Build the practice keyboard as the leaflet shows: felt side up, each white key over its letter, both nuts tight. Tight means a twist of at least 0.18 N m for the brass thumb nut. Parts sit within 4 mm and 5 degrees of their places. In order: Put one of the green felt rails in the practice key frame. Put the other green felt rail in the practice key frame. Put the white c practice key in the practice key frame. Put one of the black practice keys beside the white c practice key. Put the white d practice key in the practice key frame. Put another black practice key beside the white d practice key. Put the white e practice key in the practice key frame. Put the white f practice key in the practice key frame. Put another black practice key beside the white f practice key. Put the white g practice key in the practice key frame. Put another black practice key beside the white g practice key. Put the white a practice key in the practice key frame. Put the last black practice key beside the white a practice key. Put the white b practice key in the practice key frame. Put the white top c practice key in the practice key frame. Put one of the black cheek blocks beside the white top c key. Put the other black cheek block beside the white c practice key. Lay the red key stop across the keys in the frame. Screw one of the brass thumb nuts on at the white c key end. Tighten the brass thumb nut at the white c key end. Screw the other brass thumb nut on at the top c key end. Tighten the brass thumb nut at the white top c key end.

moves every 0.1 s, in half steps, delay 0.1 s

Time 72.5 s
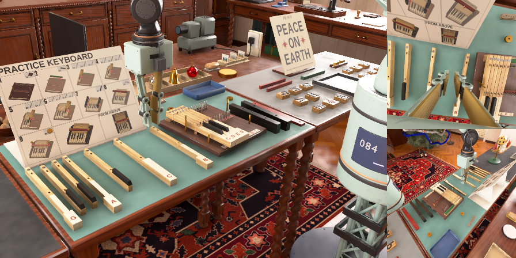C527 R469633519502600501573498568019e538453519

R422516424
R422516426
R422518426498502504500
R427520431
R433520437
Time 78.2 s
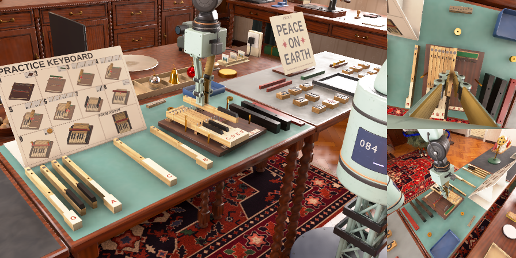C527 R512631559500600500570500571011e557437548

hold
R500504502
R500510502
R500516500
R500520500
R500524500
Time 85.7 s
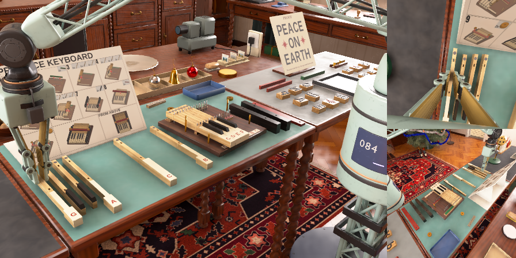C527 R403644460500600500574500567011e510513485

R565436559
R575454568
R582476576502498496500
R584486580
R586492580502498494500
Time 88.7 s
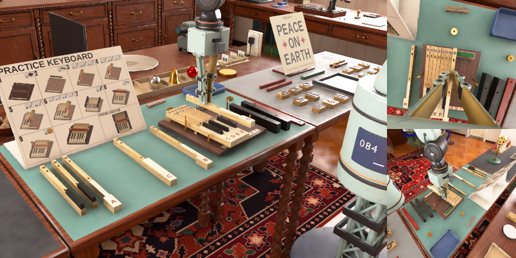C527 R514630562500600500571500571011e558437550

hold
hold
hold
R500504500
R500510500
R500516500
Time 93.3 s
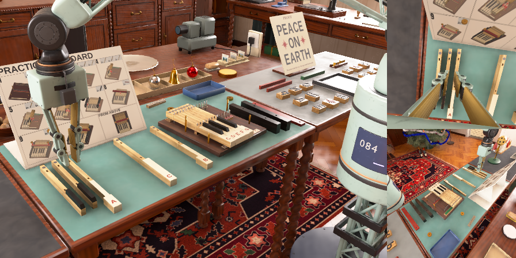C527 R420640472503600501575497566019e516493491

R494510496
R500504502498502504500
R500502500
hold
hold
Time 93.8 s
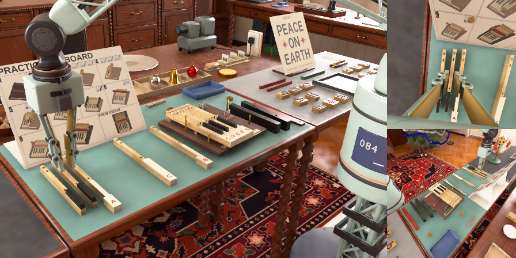C527 R418642470500600500576500566019e515495490

hold
hold
R502510502
R502518502
R502526500
R500524500
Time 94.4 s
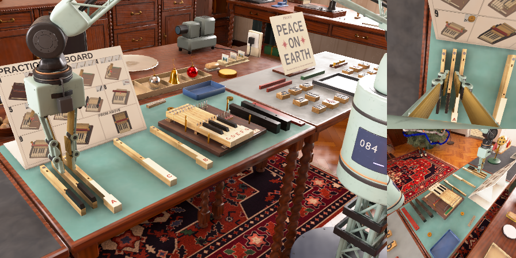C527 R418644470500600500575500566019e515495490

R500520500
R500514500
R500508500
hold
hold
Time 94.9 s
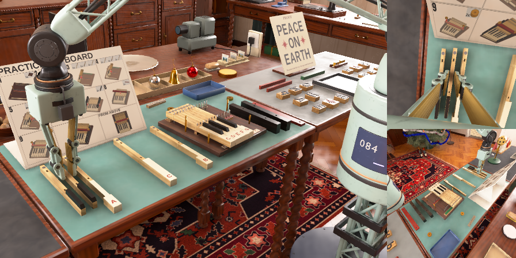C527 R418648470500600500575500566019e514498490

hold
R500500500500498500481
hold
R500500500500500500500
hold
hold
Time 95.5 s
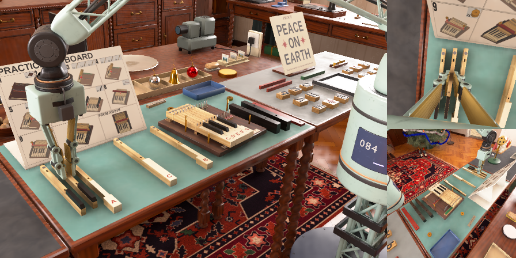C527 R418648470500600500575500566012e514498490

hold
R500496500
R506478506
R515456515
R535442533
R554444552
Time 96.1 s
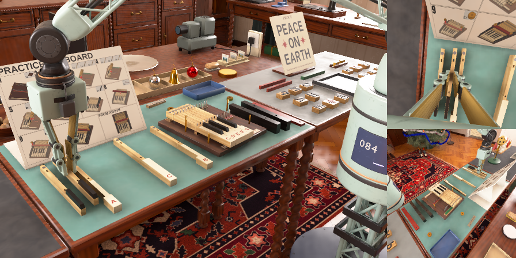C527 R419645471499600500575500566011e515494491

R569458567500498498500
R576468572
R578480576
R580484576502498494500
R580486576
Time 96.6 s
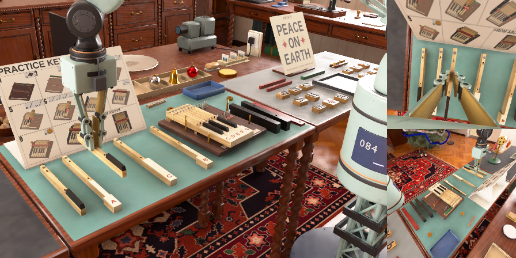C527 R436634488498600499575502567011e526472501

R580488578
R582488578502498496500
R582488578
R580486578502498496500
R580488578
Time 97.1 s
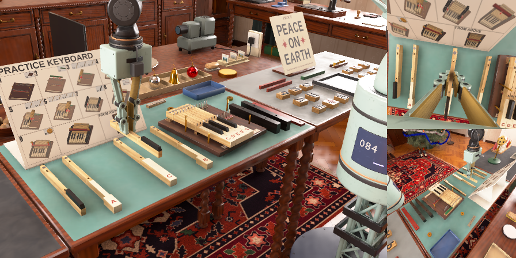C527 R457631508497600499573502568011e535457513

R580488578502498494500
R580488578
R580488578
R580486578504498496500
R580488576
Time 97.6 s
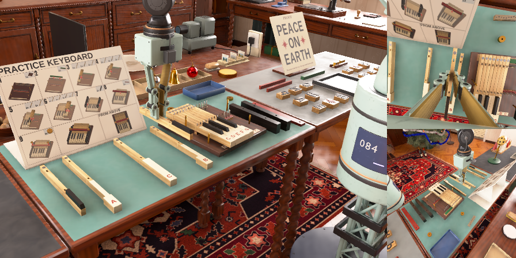C527 R478628528498600499573502569011e545445526

R580488576502498496500
R580488578502498496500
R580488580
R582492578
R580498576502498496500
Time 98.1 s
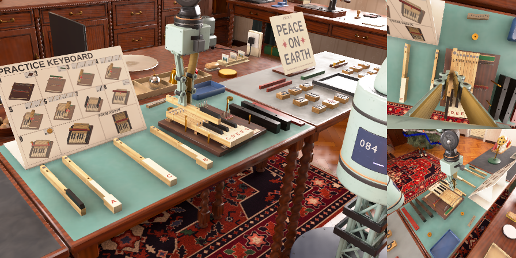C527 R499625548498600499571502570011e556436539

R571508569
R559518560
R539528539
R520530521
R507522508
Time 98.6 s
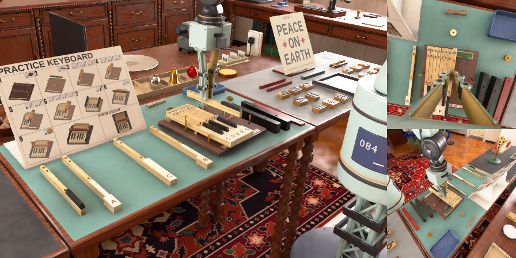C527 R515627564499600498571502571011e561434551

R500512502
R500504500
R500504500
R500502500
hold
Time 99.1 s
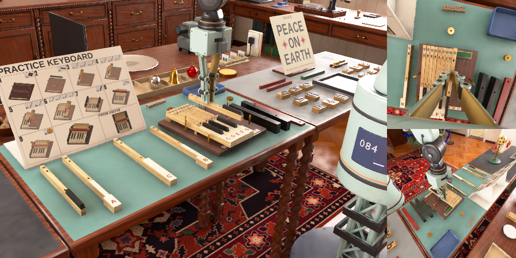C527 R516631564500600500571500571011e559437552

hold
hold
R500504500
R500508500
R500516500
R500520500
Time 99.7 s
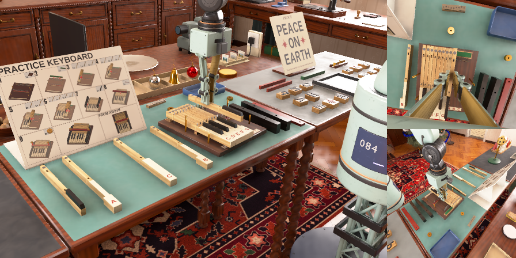C527 R516632564500600500571500571011e558437552

R500524500
R500524500
R500520500
R500514500
hold
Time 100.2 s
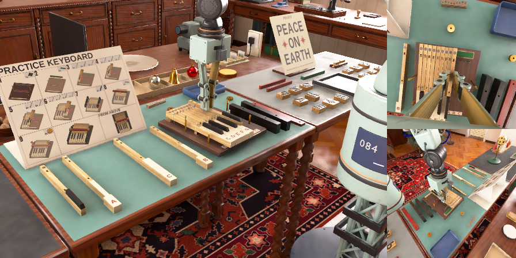C527 R516637564500600500571500571011e554441553

hold
R500500500
hold
R500502500500500500510
R500500500500500500507
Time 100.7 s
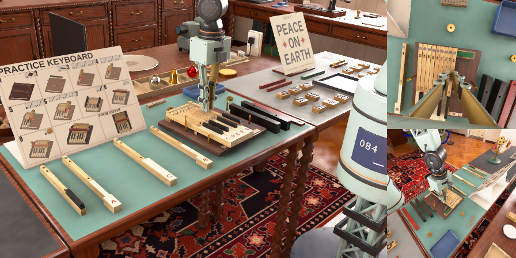C527 R516638564500600500571500571011e553442553

hold
hold
R498496498
R491480493
R483462481
R461458463
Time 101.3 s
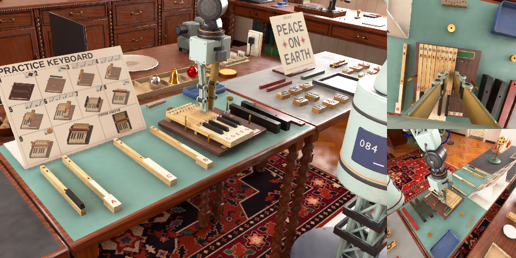C527 R516637564500600500571500571019e554441553

R439468442
R424486430
R420496424500502500500
R418506424
R418510422
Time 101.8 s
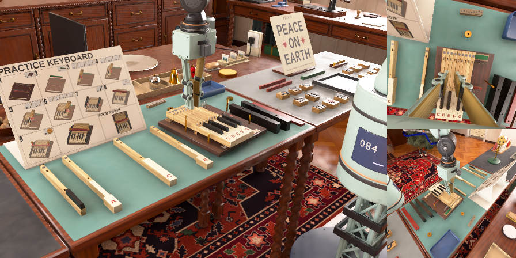C527 R501630550501600501571499570019e552440540

R418510422
R418510422498502502500
R420510422
R420510422496502504500
R420510424
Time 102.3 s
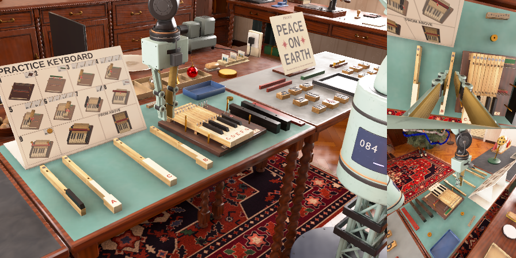C527 R480632530502600502572498569019e542448526

R418510424
R418512422
R418510422498502504500
R418510422
R418510424
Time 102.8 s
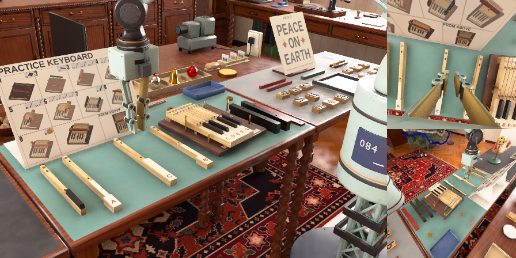C527 R459634510502600501573498569019e533459513

R418512424
R418512424496502504500
R418512424
R420512426
R426516429498500504500
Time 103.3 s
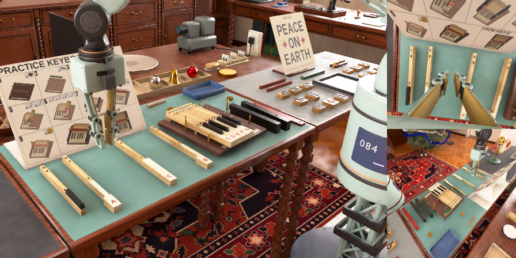C527 R438636491502600501574498567019e524473502

R435518441
R453520457
R470520474
R485516489
R496510496
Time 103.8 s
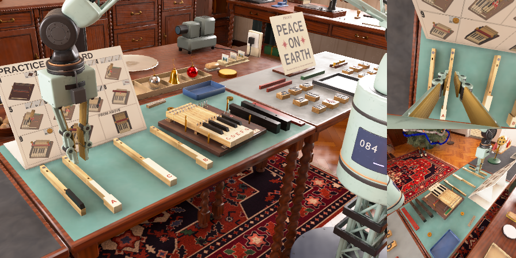C527 R424641477502600501574498567019e518488494

R500506500
hold
hold
hold
R500510500500502500500
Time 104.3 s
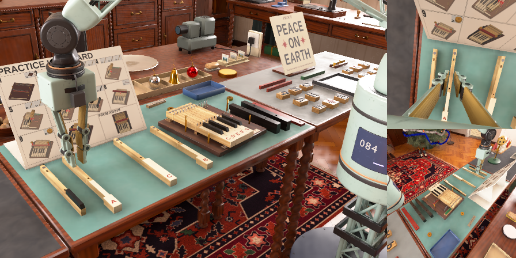C527 R424642476500600500574500567019e518488494

R500520500
R500526500
R500522500
R500518500
R500514500
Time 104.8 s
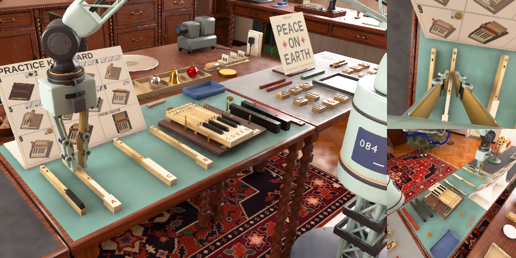C527 R424646476500600500574500567019e516491494

hold
hold
hold
R500500500500500500481
hold
hold
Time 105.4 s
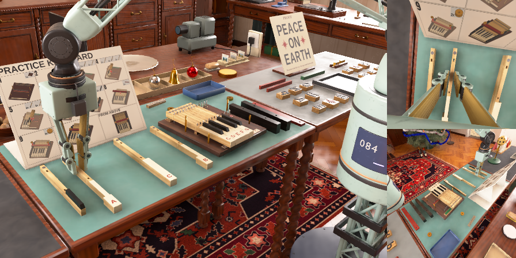C527 R424648477500600500574500567019e516492494

hold
hold
hold
R502488504
R511466511
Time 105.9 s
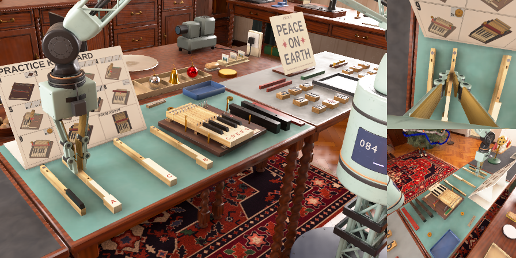C527 R424648477500600500574500567011e516492494

R528448528
R552444548
R569456565500498498500
R580466576
R584474578
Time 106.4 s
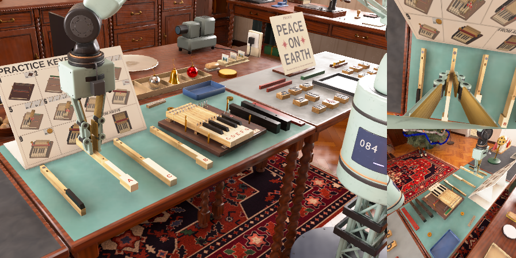C527 R435637487498600500574502567011e523476499

R584482580
R584482580502498494500
R584486582
R586484582
R584484580502498496500
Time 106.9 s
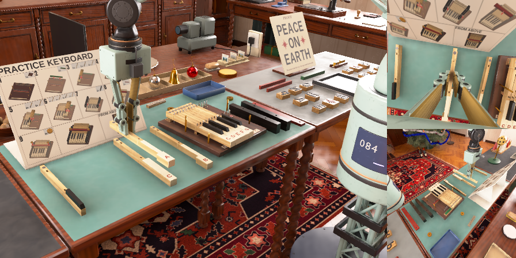C527 R457632508498600499573502568011e534459512

R584484580
R584484580
R584486582
R584484582502498494500
R584484582
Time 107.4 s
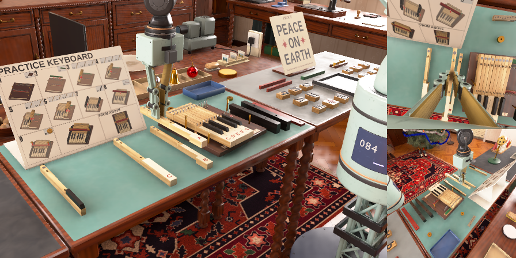C527 R478628528498600499572502569011e544446525

R584484582502498496500
R584486580
R584486580504498496500
R584488580
R584492582
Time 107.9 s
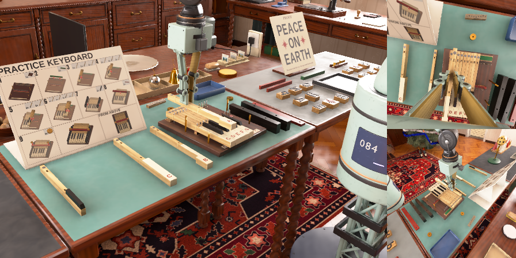C527 R500624549498600499571502570011e556436538

R580502576
R571514569502498496500
R554528552
R530536530
R513532511
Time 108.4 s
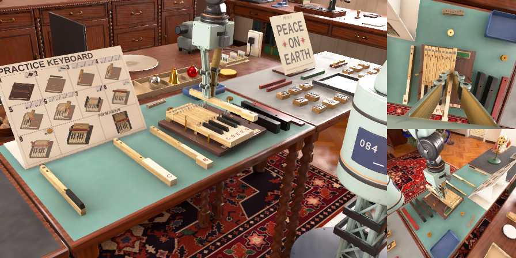C527 R518627566499600499571502571011e563433552

R502520504
hold
R498502500
hold
R500502500
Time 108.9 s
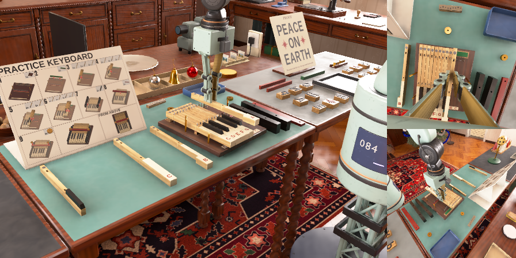C527 R519630567500600500570500571011e560436553

hold
hold
hold
R500504500
R500510500
R500516500
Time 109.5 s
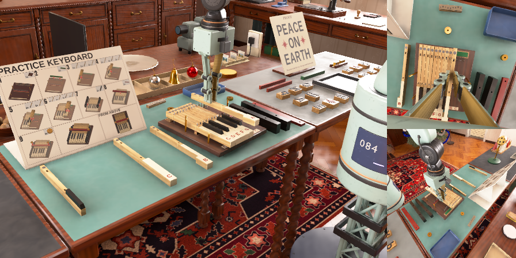C527 R519631567500600500570500571011e560436553

R500518500
R500522500
R500526500
R500522500
R500516500
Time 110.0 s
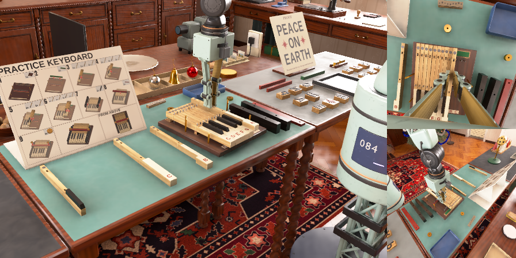C527 R519636567500600500570500571011e556440555

hold
hold
hold
R500500500500500500510
R500500502500500500507
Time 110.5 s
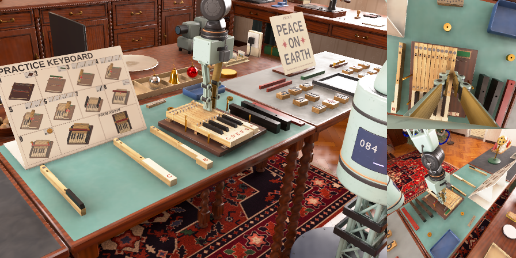C527 R519638567500600500570500571011e554442555

R500500500
hold
R500500500
hold
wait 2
R498496500
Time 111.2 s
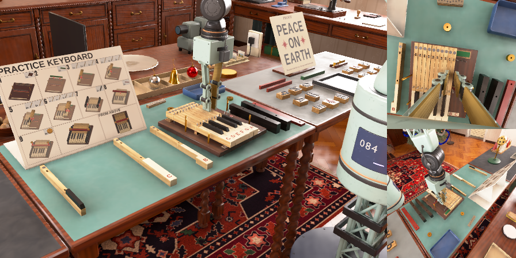C527 R519638567500600500570500571019e554442555

R494478494
R487458487
R467448466
R446458448
R429474431500502498500
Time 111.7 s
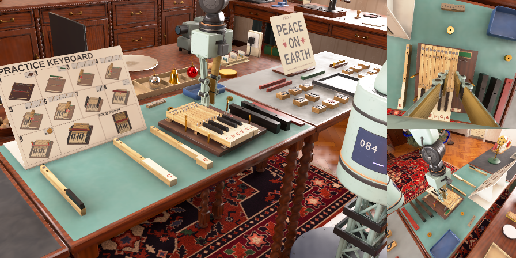C527 R516631564499600500570500571019e558437551

R422490424
R420504422498502500500
R420510422
R420510422
R420510420
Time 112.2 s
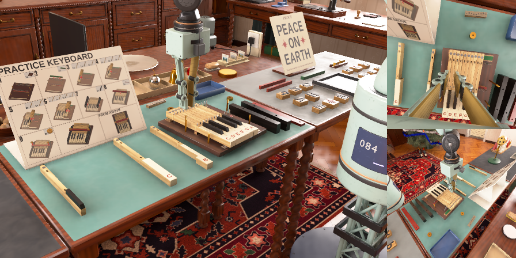C527 R496628545501600501572498570019e551440536

R420510420
R420512422498502504500
R420512422
R422512422
R420512422
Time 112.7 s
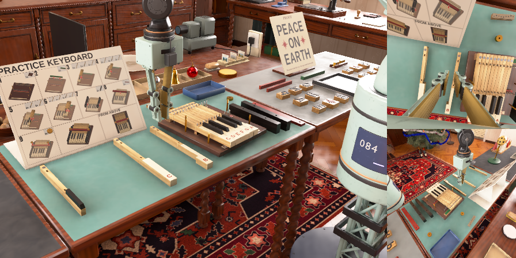C527 R476631525501600501572498569019e542449523

R420512422496502502500
R418510422
R420512422
R420512422
R420512422498502504500
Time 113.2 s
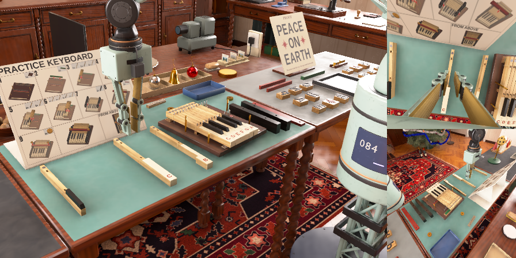C527 R455633505502600501573498568019e532461510

R420512424
R420512424
R420512422
R420512422
R420514422498502504500
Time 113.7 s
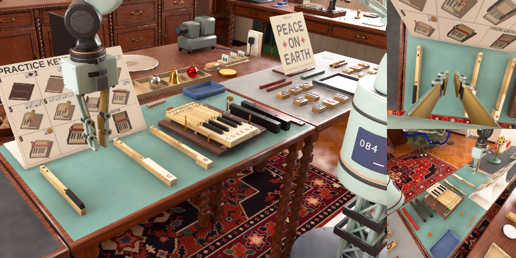C527 R435635485502600501574498568019e523476499

R420516426
R427518431
R437520441496500506500
R455520457
R470520472
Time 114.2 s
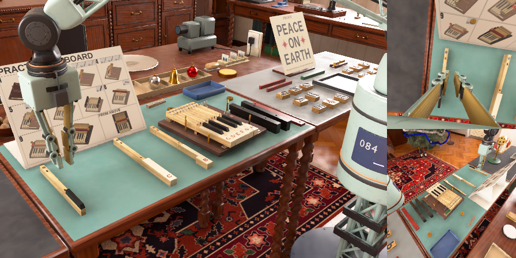C527 R416639467502600501574497567019e515496488

R485516487
R494510496
R500506502
hold
hold
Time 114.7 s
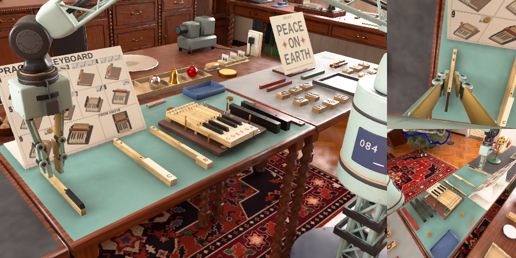C527 R412642463500600500574500567019e513502486

hold
R500510500
R500520500500502500500
R500526500
R500524500
